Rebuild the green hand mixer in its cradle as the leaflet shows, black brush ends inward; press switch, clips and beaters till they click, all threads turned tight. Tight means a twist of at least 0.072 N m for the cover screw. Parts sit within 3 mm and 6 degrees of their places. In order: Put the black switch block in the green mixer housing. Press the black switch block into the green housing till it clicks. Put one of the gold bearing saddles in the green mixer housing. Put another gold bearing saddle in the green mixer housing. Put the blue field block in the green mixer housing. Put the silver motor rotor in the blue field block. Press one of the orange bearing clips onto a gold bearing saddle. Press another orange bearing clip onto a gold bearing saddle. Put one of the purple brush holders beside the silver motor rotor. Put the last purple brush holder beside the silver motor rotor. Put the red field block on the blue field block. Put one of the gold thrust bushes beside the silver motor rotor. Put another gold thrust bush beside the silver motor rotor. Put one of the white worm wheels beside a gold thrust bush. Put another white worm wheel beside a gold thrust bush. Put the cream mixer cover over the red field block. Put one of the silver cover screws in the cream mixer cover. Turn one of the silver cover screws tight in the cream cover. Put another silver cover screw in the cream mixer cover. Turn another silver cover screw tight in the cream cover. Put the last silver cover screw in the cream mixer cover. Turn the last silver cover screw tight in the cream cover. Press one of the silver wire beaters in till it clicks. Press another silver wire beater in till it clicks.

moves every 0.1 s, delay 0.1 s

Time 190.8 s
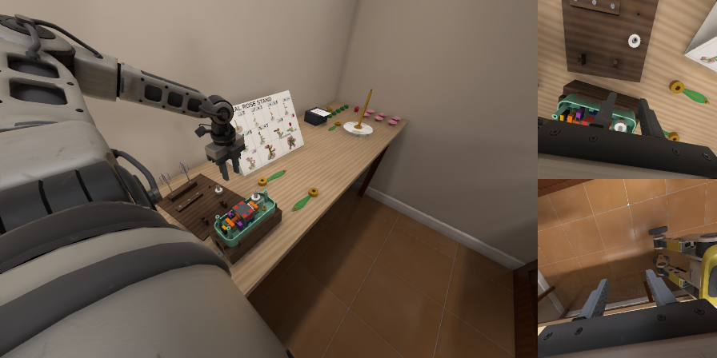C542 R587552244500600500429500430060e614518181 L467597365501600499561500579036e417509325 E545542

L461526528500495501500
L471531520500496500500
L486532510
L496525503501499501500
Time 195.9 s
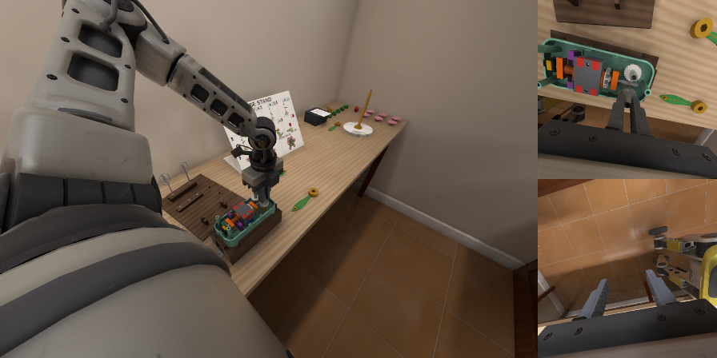C542 R587552244500600500429500430060e614518181 L497602342500600500570500571011e442500336 E545542

L500506500
L500502500
hold
hold
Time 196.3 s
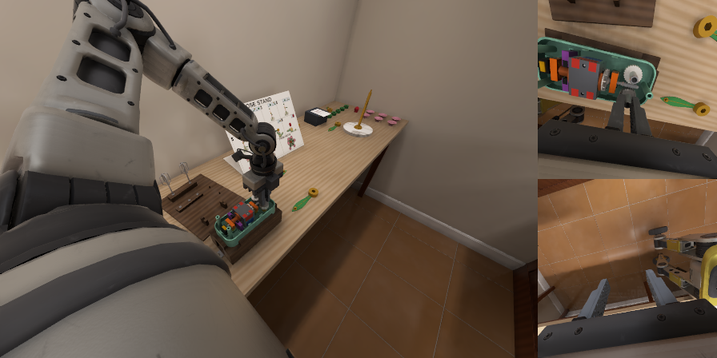C542 R587552244500600500429500430060e614518181 L497605342500600500570500571011e444501337 E545542

L500501500500500500510
L500501500500500500508
hold
hold
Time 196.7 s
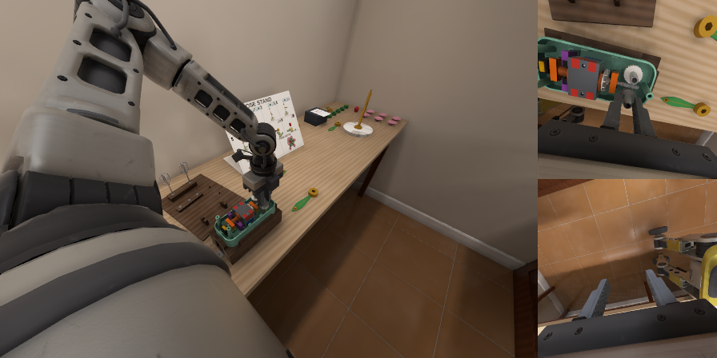C542 R587552244500600500429500430060e614518181 L497605342500600500570500571019e444501337 E545542

L500493500
L500481500
L496470502500497500500
L490462506500493500500
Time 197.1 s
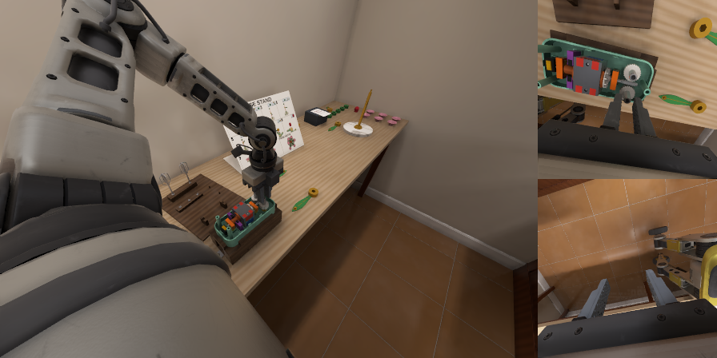C542 R587552244500600500429500430060e614518181 L497599342500600500570500571019e442500335 E545542

L479468514500483500540
L464484525500471500540e463504482
L454496532499464500540e466506482
L451499533499462500540e474502483
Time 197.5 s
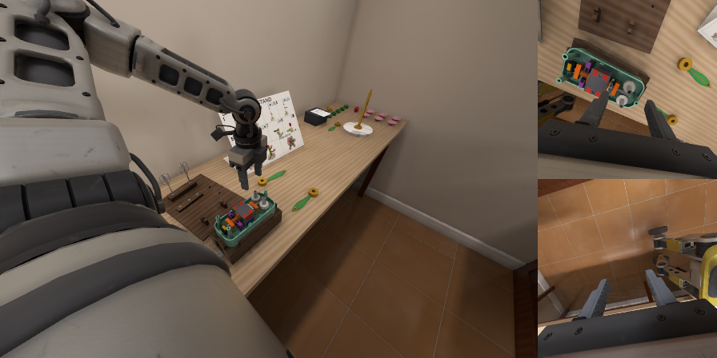C542 R587552244500600500429500430060e614518181 L485589350501600500544499590072e428498328 E545542

L451498533500461501535
L451498534500460501500
L450499534500460501500
L450499534500461501500
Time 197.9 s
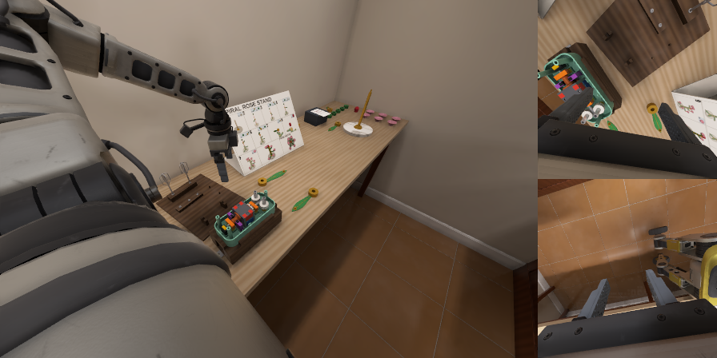C542 R587552244500600500429500430060e614518181 L465588364501600499487501599108e419498322 E545542

L451498533501462501500
L452498532501462501500
L458498529500467501500
L467499522500475501500
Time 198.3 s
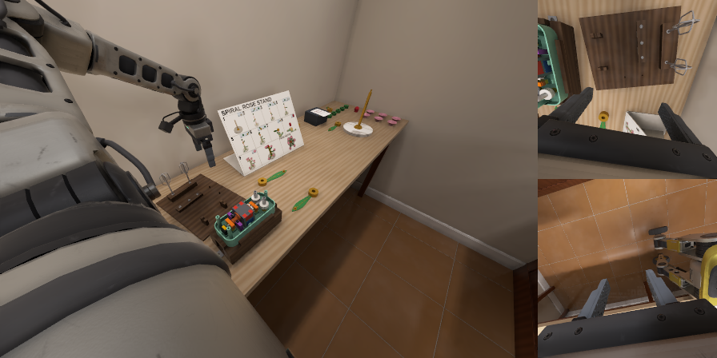C542 R587552244500600500429500430060e614518181 L444587378500600500436500577108e417498320 E545542

L479499514500484501500
L491500506500493500500
hold
hold
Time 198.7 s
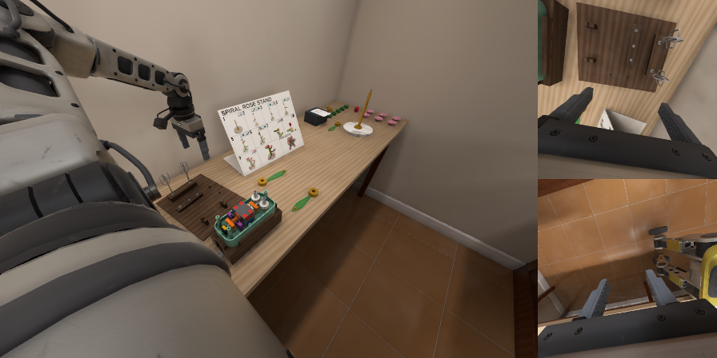C542 R587552244500600500429500430060e614518181 L437587383501600500422501562108e417501321 E545542

hold
B497500500
B490500500
B479500500
B467500501
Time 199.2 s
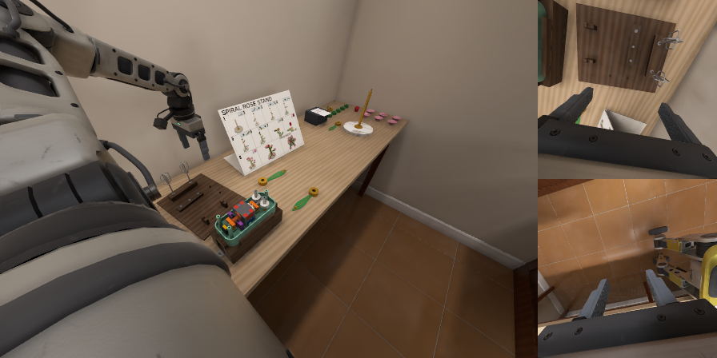C542 R587552244500600500429500430060e614518181 L436587383500600500422500562108e416501321 E545542

B456500501
B448500501
B441500501
B437500501
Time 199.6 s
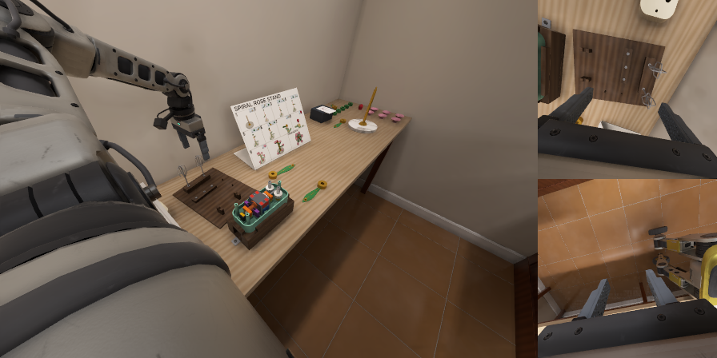C542 R587552244500600500429500430060e614518181 L437587383500600500422500563108e416501321 E545542

B434500501
B433500501
B435500501
B439500501
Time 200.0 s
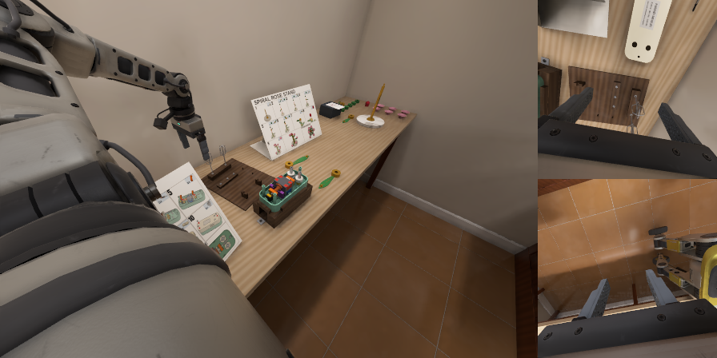C542 R587552244500600500429500430060e614518181 L437587383500600500422500563108e417501321 E545542

B444500501
B451500501
B460500501
B471500500
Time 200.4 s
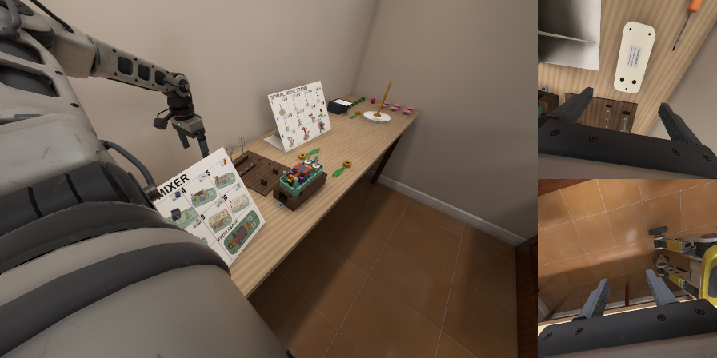C542 R587552244500600500429500430060e614518181 L437587384500600500422500563108e417501322 E545542

B482500500
hold
hold
hold
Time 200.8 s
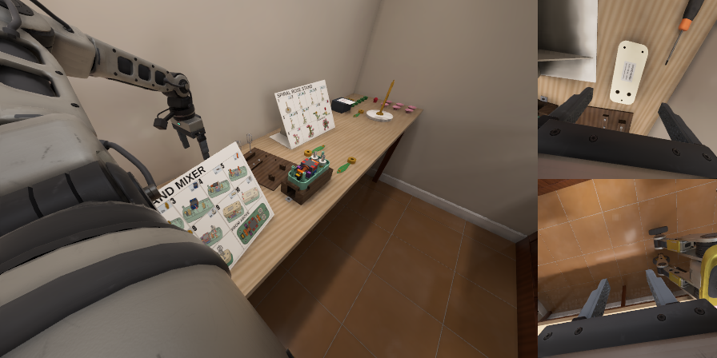C542 R587552244500600500429500430060e614518181 L437587384500600500422500563108e417501322 E545542

hold
hold
hold
L500500500
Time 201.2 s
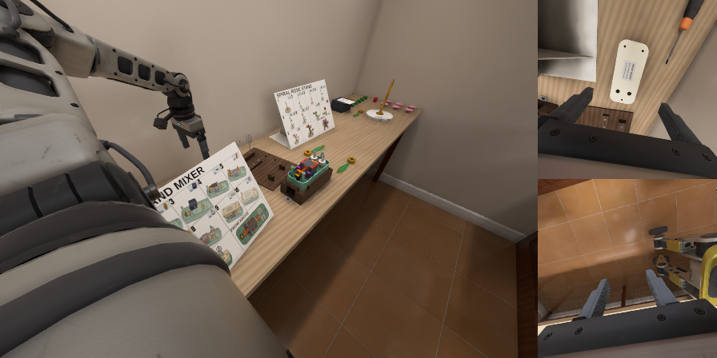C542 R587552244500600500429500430060e614518181 L437587383500600500422500563108e417501322 E545542

hold
hold
L500512500
L500524500
L500536500
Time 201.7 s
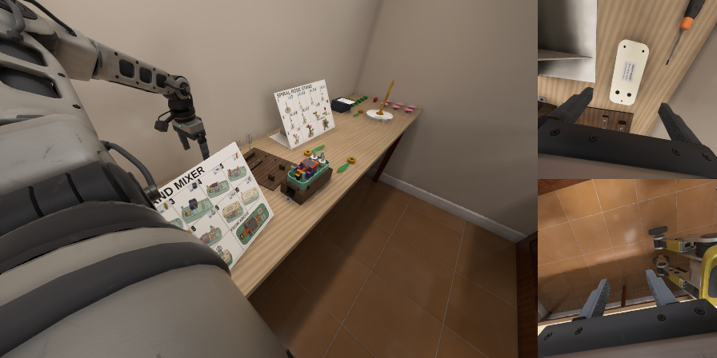C542 R587552244500600500429500430060e614518181 L437590383500600500422500563108e416502322 E545542

L500541500
L500537500
L500527500
L500514500
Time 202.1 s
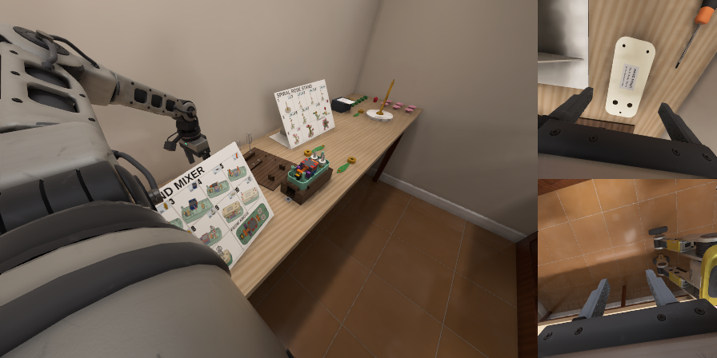C542 R587552244500600500429500430060e614518181 L437606383500600499422501563108e416512325 E545542

hold
hold
hold
L500513500
L500528500
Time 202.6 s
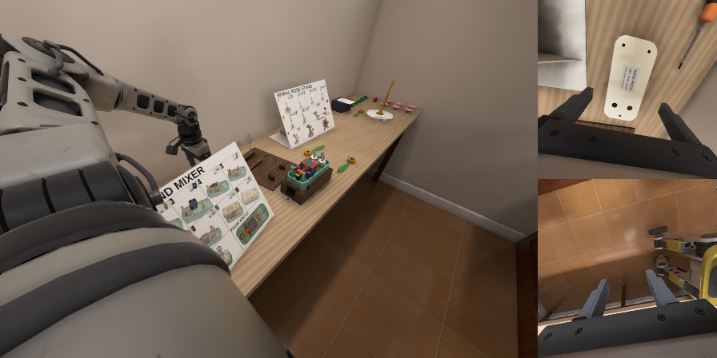C542 R587552244500600500429500430060e614518181 L437608383500600500422500562108e416514326 E545542

L500536499
L500535500
L501529500
L501523500
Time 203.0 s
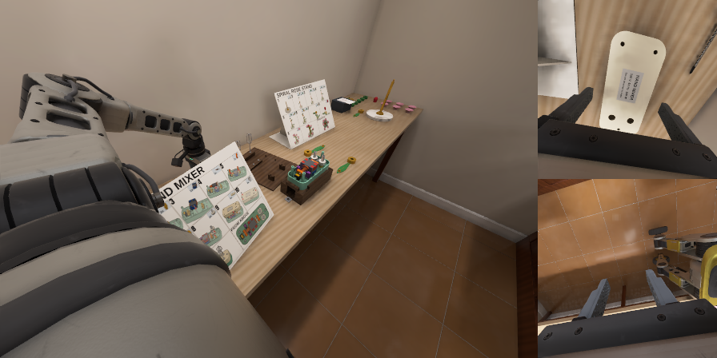C542 R587552244500600500429500430060e614518181 L437621383500600500422501563108e414528326 E545542

L501518500
L500516500
L500510500
hold
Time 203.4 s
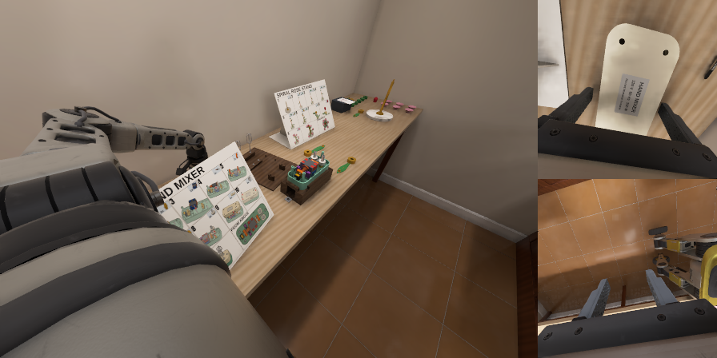C542 R587552244500600500429500430060e614518181 L437630383500600500422500562108e413540325 E545542

hold
L500500500500500500460
L500500500500500500460
L500500500500500500460
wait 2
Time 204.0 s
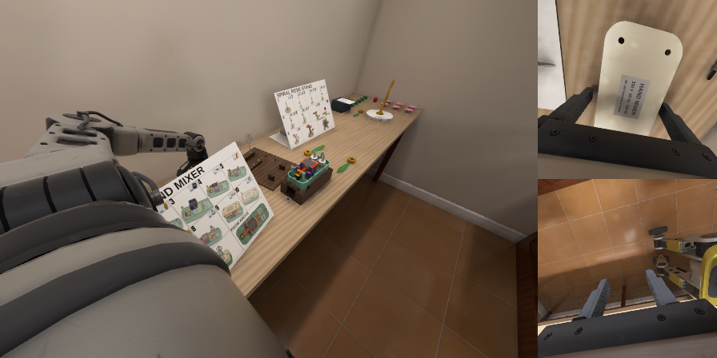C542 R587552244500600500429500430060e614518181 L437631383500600500422500562108e413541325 E545542

L500500500500500500460
L500500500500500500490
L500500500500500500490
L500500500500500500490
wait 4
L500486500
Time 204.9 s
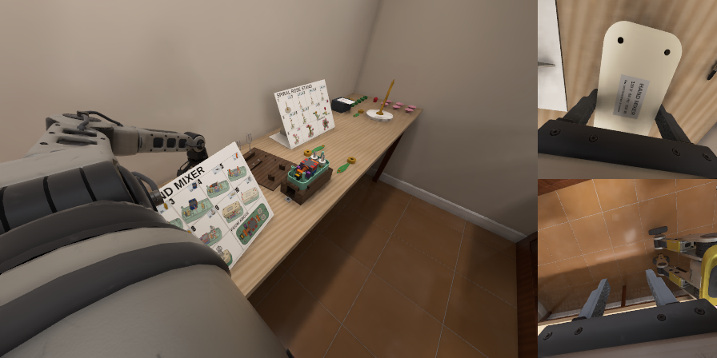C542 R587552244500600500429500430060e614518181 L437631383500600500422500562085e413540325 E545542

L500471500
L500457501
L500450500
L500443500
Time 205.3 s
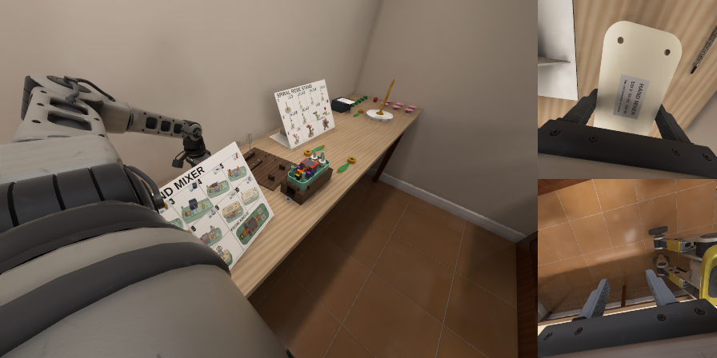C542 R587552244500600500429500430060e614518181 L437618383500600500422500563085e414526327 E545542

L500439500
L500438500
L500438500
L500439500
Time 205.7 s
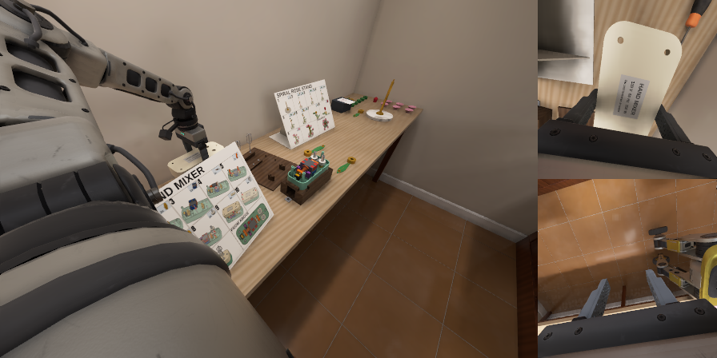C542 R587552244500600500429500430060e614518181 L437592383500600500422500562085e418504324 E545542

L500439499
L505440498
L512442495
L527452490500501500500
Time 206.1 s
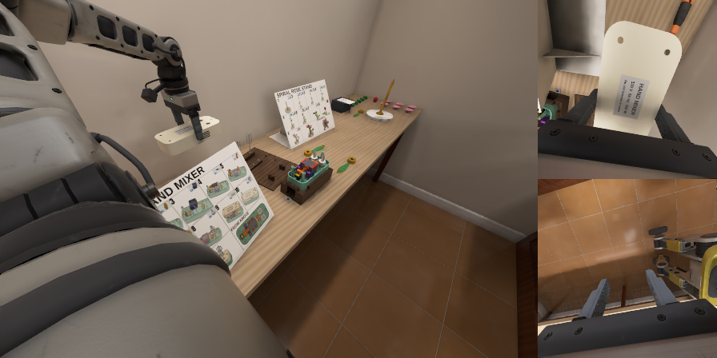C542 R587552244500600500429500430060e614518181 L438565383500600500422500562085e419491317 E545542

L541464484500502500500
L550480479
L555492478500502500500
L556499477e515492504
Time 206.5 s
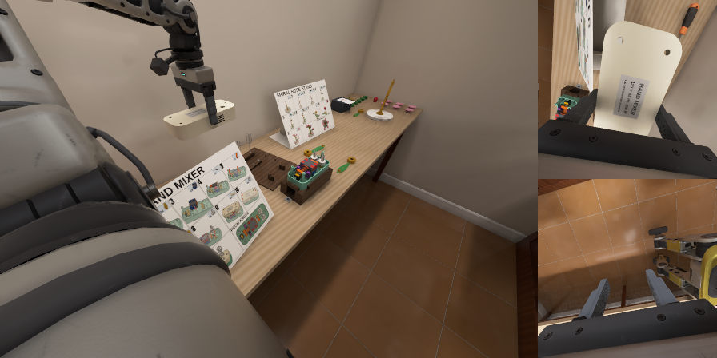C542 R587552244500600500429500430060e614518181 L456552375499600500423499564085e424482312 E545542

L557500477499502499500e514497508
L557500477500502499500e514501512
L557500478500502499500e516503515
L557500478500502499500e520504517
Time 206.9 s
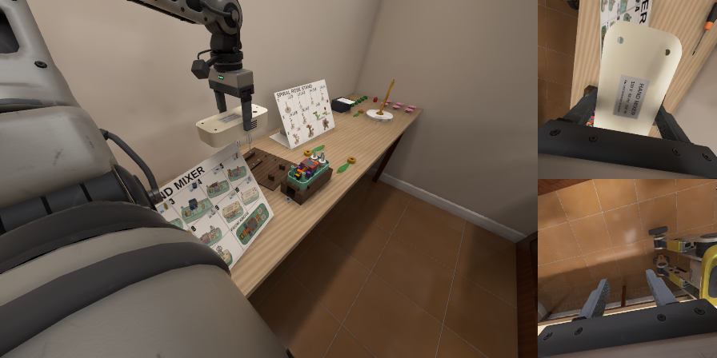C542 R587552244500600500429500430060e614518181 L481552365499600500425499567085e430479315 E545542

L557500477e524504518
L557500477500502499500e527507520
L557500478e531507519
L557502478500501499500e535509519
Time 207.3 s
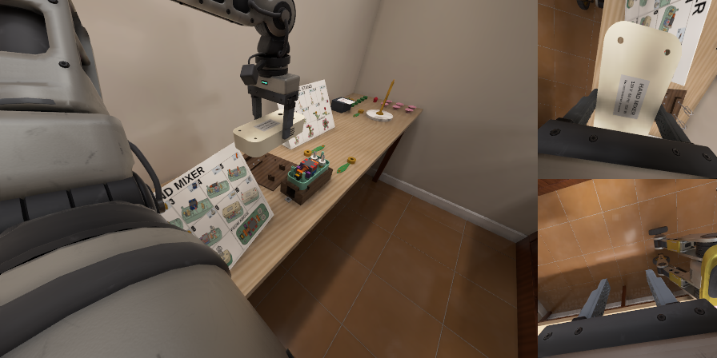C542 R587552244500600500429500430060e614518181 L505552355499600500427499569085e441481323 E545542

L556507479500502499500e537514521
L548521482e534523523
L537537487e531523519
L521551493500500499500e524521514
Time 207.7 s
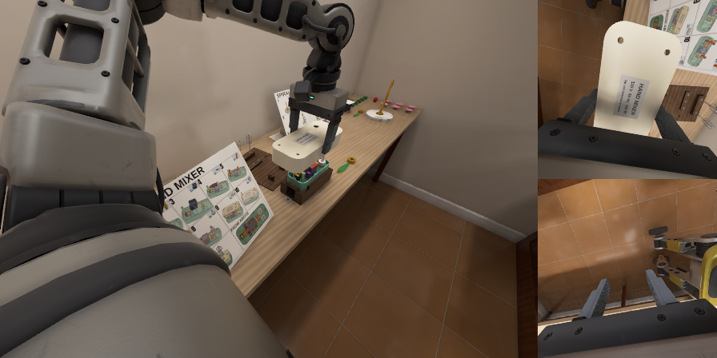C542 R587552244500600500429500430060e614518181 L527558346499600500429499570085e456486331 E545542

L508555498
L501548500
L500535501
L500519501
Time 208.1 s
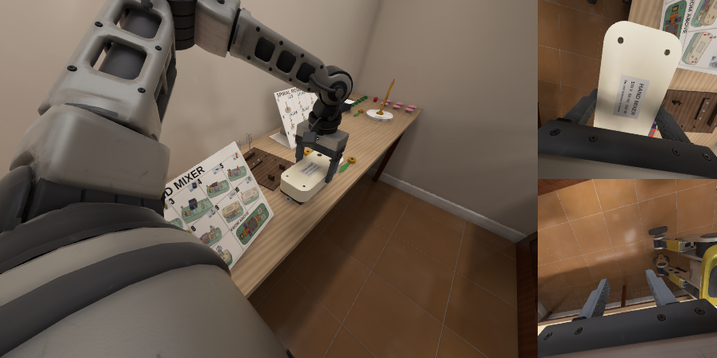C542 R587552244500600500429500430060e614518181 L531579344500600500429500570085e465494336 E545542

hold
hold
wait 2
B501500500
B509500500
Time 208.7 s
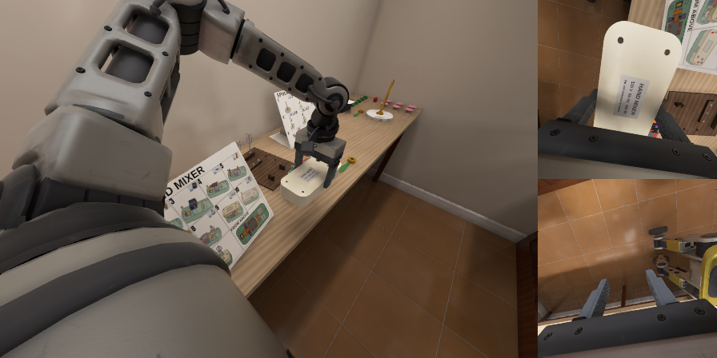C542 R587552244500600500429500430060e614518181 L531582345500600500429500570085e466496337 E545542

B522500500
B537500499
B549500499
B556500499
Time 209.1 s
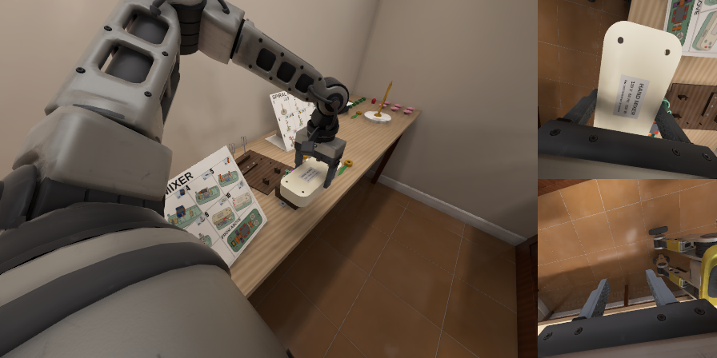C542 R587552244500600500429500430060e613518179 L531582345500600500429500570085e465496335 E545542

B557500499
B553500499
B544500499
B531500500
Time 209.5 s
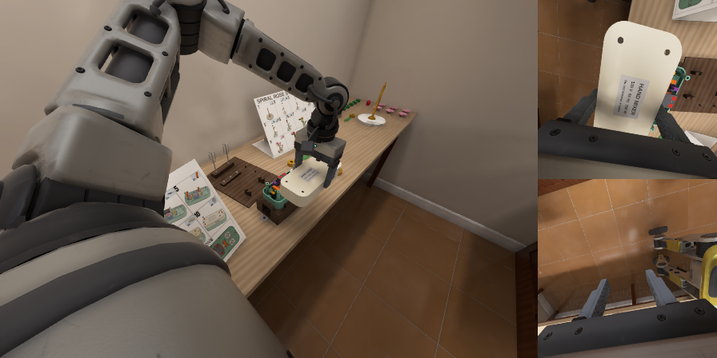C542 R587552244500600500429500430060e612518179 L531582345500600500429500570085e464496335 E545542

B516500500
hold
hold
hold
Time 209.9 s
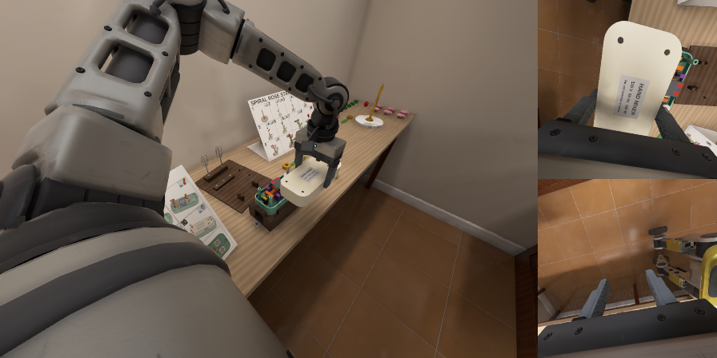C542 R587552244500600500429500430060e614518181 L531582345500600500429500570085e467496337 E545542

hold
hold
hold
L500501500
L500512500
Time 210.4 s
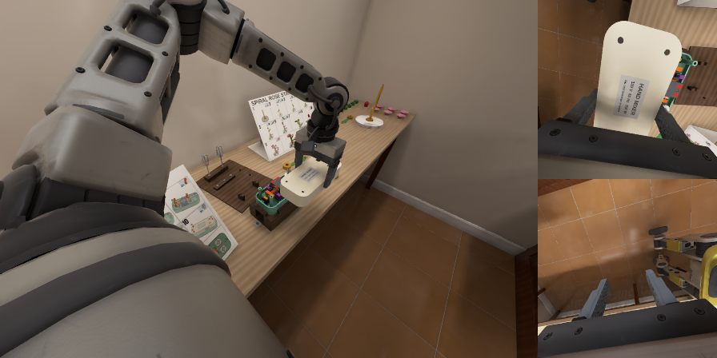C542 R587552244500600500429500430060e614518181 L531582345500600500429500570085e466496337 E545542

L500523500
L499527500
L499524500
L500514500
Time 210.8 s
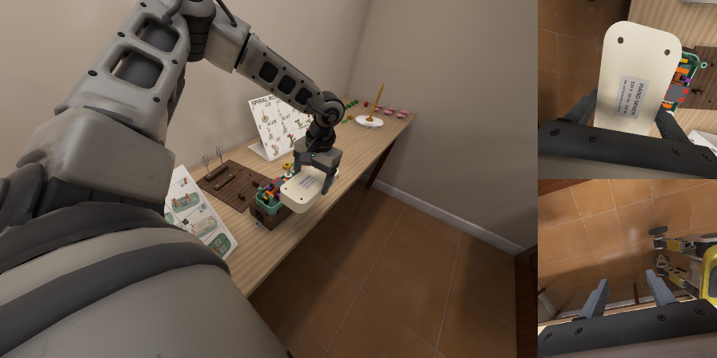C542 R587552244500600500429500430060e614518181 L531590345500600500429500570085e469499338 E545542

hold
hold
hold
hold
L490500509
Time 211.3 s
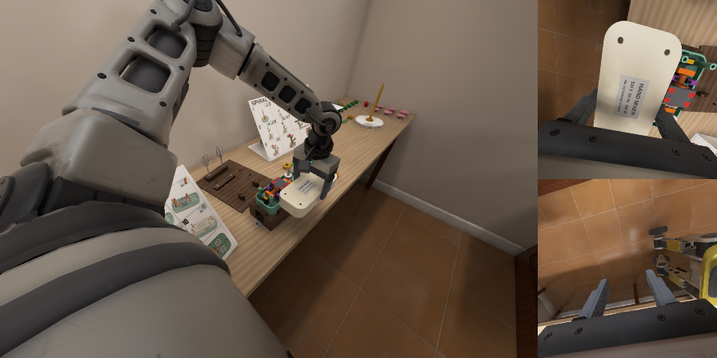C542 R587552244500600500429500430060e614518181 L531594345500600500429500570085e470500338 E545542

L480501519
L473502526
L470502529e472508503
L471501529e473510503
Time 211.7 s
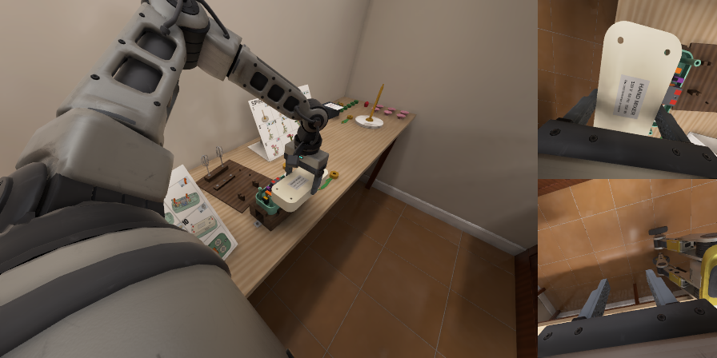C542 R587552244500600500429500430060e614518181 L524595352500600500429500570085e464501339 E545542

L474502526
L482507518
L491511509
L497514503
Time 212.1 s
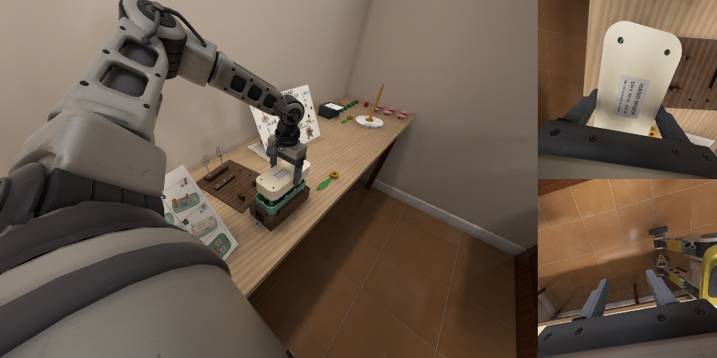C542 R587552244500600500429500430060e614518181 L513596362500600500429500570085e454505340 E545542

L499514500
L500513500
L500511500
L500509500
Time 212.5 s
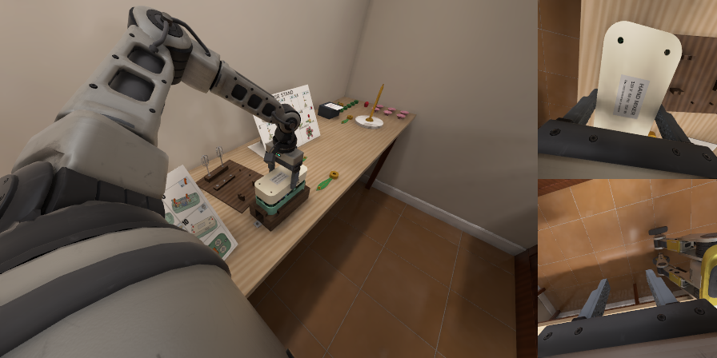C542 R587552244500600500429500430060e614518181 L512602363500600500429500570085e456508341 E545542

L500508500
L500507500
L500507499
L500504500
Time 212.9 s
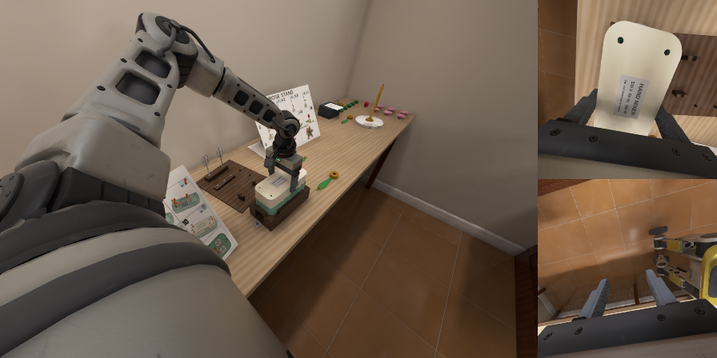C542 R587552244500600500429500430060e614518181 L512606363500600500429500570085e457509342 E545542

hold
hold
L500500500
hold
hold
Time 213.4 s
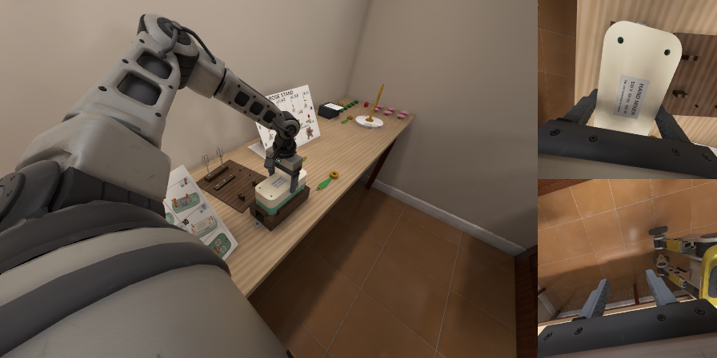C542 R587552244500600500429500430060e614518181 L512606363500600500429500570085e457509342 E545542

hold
L500500500500500500513
hold
hold
hold
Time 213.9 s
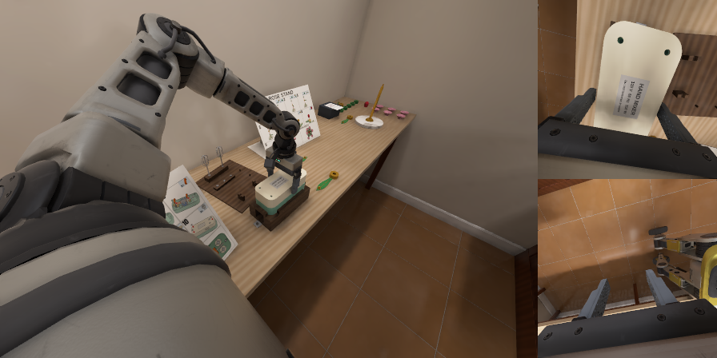C542 R587552244500600500429500430060e614518181 L512606363500600500429500570098e457509342 E545542

hold
L500490500
L499477500
L496465500500498500500
L490460501500493500460
